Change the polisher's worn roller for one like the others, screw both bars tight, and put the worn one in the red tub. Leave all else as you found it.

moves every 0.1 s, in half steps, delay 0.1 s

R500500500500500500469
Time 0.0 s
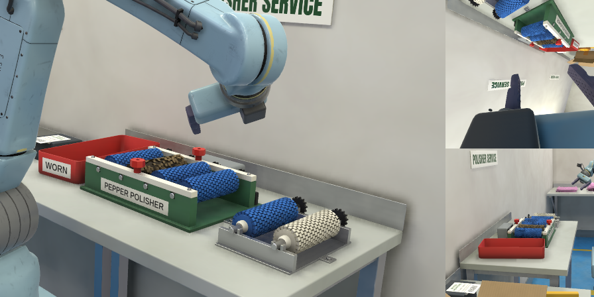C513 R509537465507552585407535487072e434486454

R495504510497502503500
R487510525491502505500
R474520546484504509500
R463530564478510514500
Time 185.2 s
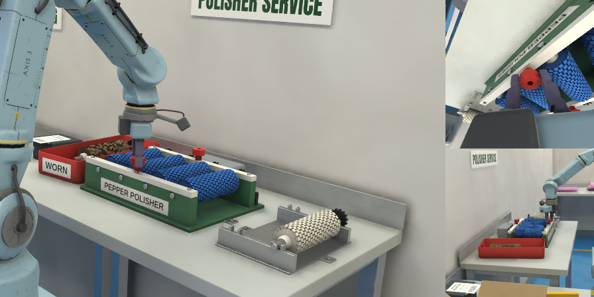C513 R460581541500600500486500599030e422486482

R490504501501596502500
R491504502501596502500
R493504504500596500500
R494504505500594500500
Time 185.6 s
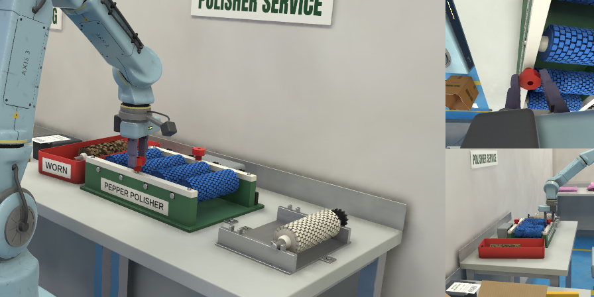C513 R457581541500600500555500584030e421486482

R494504505498596501500
R495504507500598503500e492502512
R497504508500600503500
R499504508500602503500
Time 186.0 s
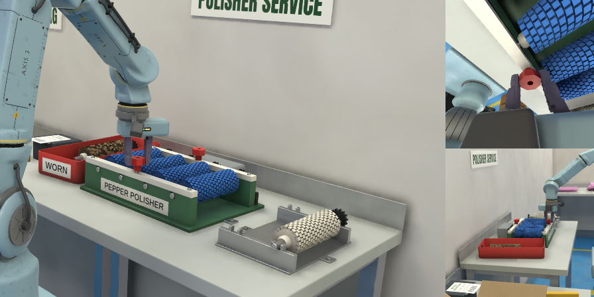C513 R456581544500600500596499527030e420486484

R501504507500602503500
R504502507500602503500
R505502506500604503500
R507502505500606503500
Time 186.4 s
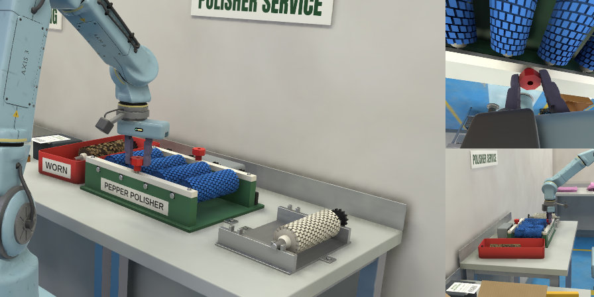C513 R456582546501600500588499453030e419487487

R508502503501604504500
R510502502501606504500
R510502499501608504500
R511502498501610504500e490502516
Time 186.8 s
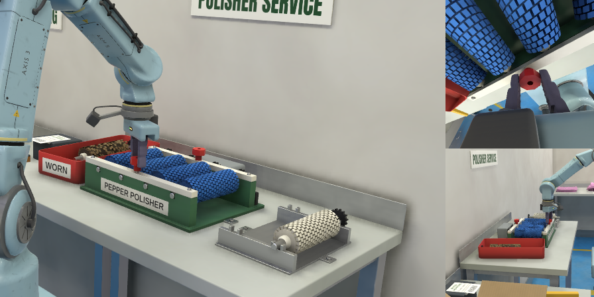C513 R459582548501600500529499404030e419488490

R510502496503610503500
R510502494501610502500
R509502492501610502500
R508502491501610502500
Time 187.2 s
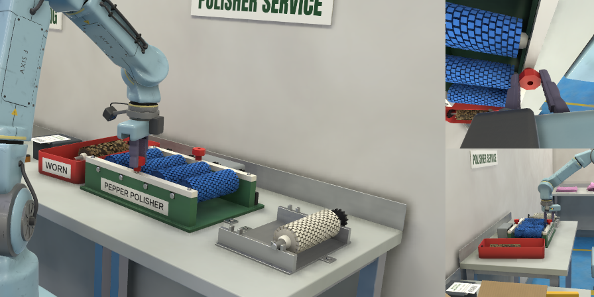C513 R462582547501600499449500414030e417488493

R506502489501610502500
R505502488501610502500
R502502487501612502500
R501502489501600502500
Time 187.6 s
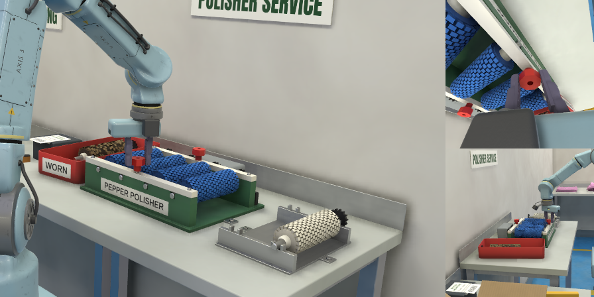C513 R463582545501600499402500479030e415488494

R499502490501586502500e483502504
R498500494501558502500
R499500498501526502500
hold
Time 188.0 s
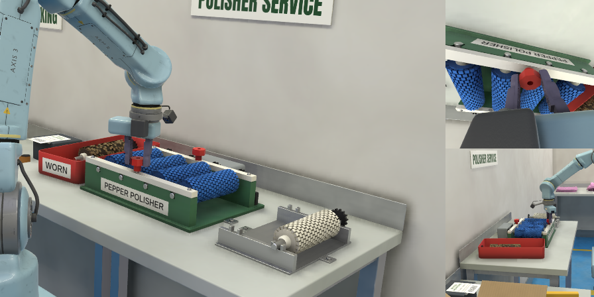C513 R463581543501600499405501532030e412489495

hold
R501500502501500502511
hold
hold
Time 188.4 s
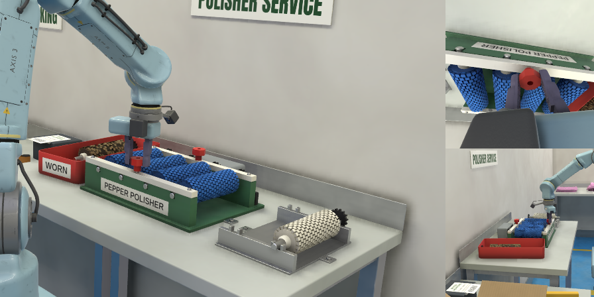C513 R463581543500600499406501533034e412489495

hold
R500500500500496500500
R503500503500470500500
R505498506502440499500
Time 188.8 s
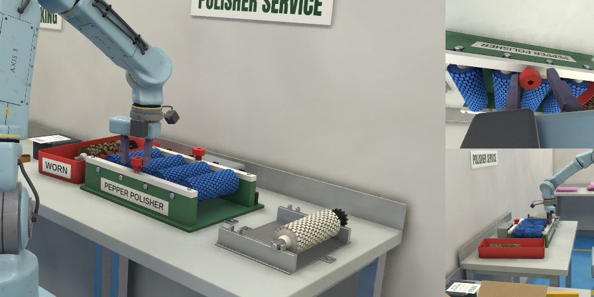C513 R463582543500600500404500529041e413489495

R506498510502416499500
R499500514500402500500
R495502515500394500500
R492500515500394500500
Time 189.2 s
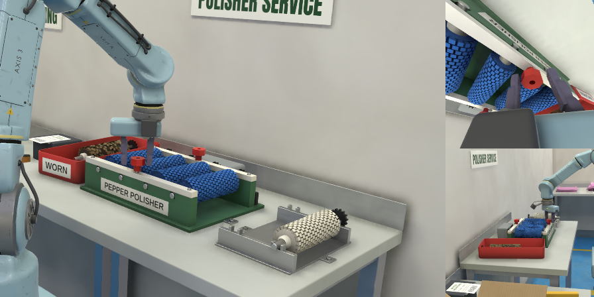C513 R463581546500600500407500463041e416488494

R491500514500394497500
R486500512500392497500
R484500506500392500500
R483500504500394500500
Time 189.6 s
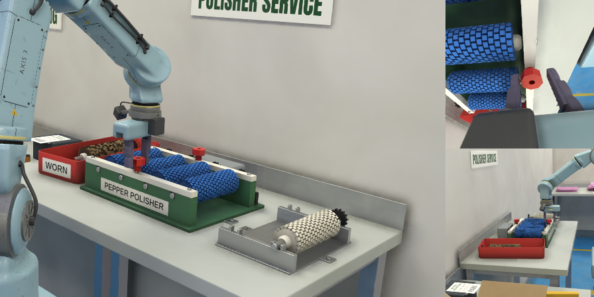C513 R461581548500600500463500407041e418488492

R483500502499392498500
R482500497499392498500
R483502493500392500500
R486500491502394499500
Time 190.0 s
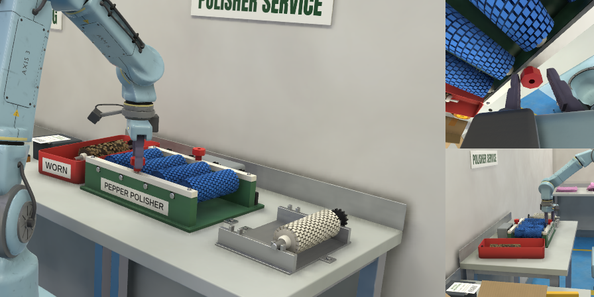C513 R457582548500600500543500410041e419487489

R488500489502396499500
R491500487500398500500
R494500484499400498500
R497500484500402497500
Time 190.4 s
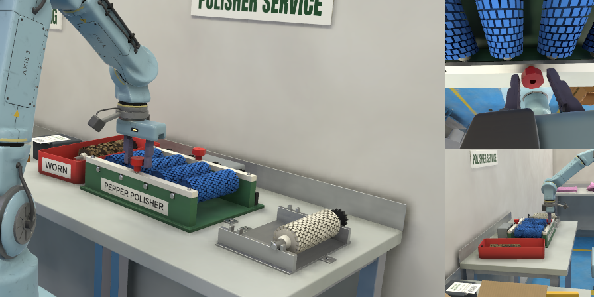C513 R455582546500600500595500467041e420486485

R498500486500402500500
R503500485500404500500
R505500485502406499500
R507500486502406499500
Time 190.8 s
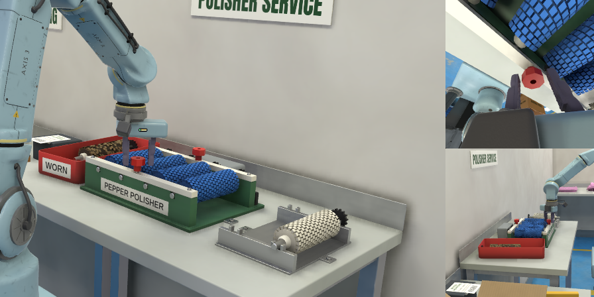C513 R455582542500600500592500540041e420486482

R511500488499406498500
R513500491499406498500
R513500494500406500500
R515502495500406500500
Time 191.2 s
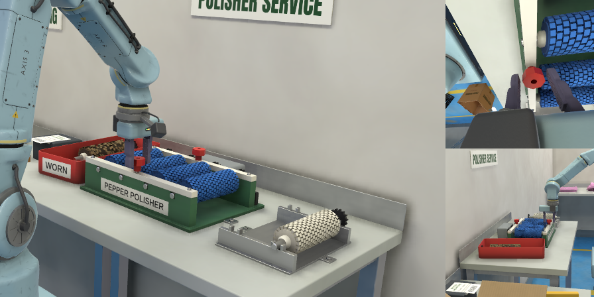C513 R457582540500600500543500590041e421486481

R514502498500406500500
R513500502502412499500
R511500506502424499500
R507500505500450500500
